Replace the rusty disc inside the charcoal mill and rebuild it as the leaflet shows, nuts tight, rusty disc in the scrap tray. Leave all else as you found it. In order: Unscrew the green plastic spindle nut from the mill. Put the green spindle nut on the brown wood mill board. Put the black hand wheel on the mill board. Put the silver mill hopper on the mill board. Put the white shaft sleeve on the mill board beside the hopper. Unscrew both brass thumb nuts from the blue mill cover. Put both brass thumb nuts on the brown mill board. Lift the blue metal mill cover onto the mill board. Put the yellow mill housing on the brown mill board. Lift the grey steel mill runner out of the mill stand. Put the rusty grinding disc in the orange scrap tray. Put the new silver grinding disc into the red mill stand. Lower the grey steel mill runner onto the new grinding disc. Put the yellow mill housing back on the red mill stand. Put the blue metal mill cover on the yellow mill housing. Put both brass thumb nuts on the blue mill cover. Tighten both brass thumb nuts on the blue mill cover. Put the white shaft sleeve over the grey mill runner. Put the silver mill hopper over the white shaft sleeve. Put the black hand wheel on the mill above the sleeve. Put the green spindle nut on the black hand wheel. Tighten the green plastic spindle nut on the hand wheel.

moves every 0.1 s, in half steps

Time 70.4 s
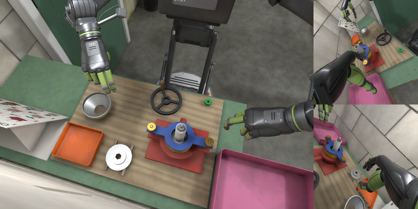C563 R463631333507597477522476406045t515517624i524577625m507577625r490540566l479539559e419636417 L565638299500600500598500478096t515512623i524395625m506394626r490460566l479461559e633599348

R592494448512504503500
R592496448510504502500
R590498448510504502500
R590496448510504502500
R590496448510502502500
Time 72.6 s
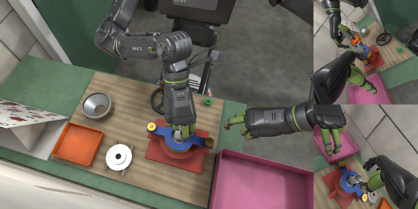C563 R517634302500600500515500401045t515517624i524577625m507577625r490540566l478539560e461619372 L565638299500600500598500478096t515512623i524395625m506394626r490460566l479461559e633599349

R496498504
hold
hold
hold
R498512504
R496528504
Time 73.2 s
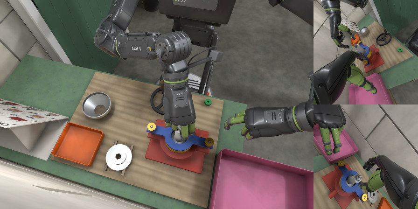C563 R517635302500600500515500401045t515517624i524577625m507577625r490540566l478539560e460620372 L565638299500600500598500478096t515512623i524395625m506394626r490460566l479461559e633599349

R496542504
R498550502
R498552502
R498546502
R498534502
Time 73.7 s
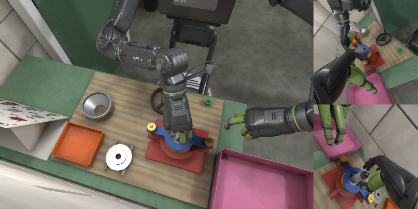C563 R516648302500600500516500401045t515517624i524577625m507577625r490540566l478539560e459627375 L565638299500600500598500478096t515512623i524395625m506394626r490460566l479461559e633599349

R498522504
R498510504
hold
hold
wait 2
Rt500505500i500495500m500495500
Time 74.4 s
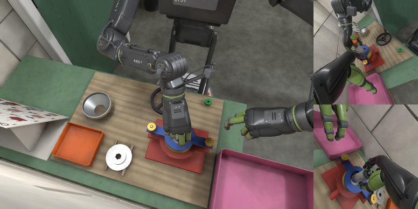C563 R516652302500600500515500401045t515517624i524576625m507577625r490540566l478539560e459629376 L565638299500600500598500478096t515512623i524395625m506394626r490460566l479461559e633599349

hold
Rt500505500i500495500
Rt499504500i500495500m500495500
Rt499504500i500495500
Rt500504500i500495500m500495500
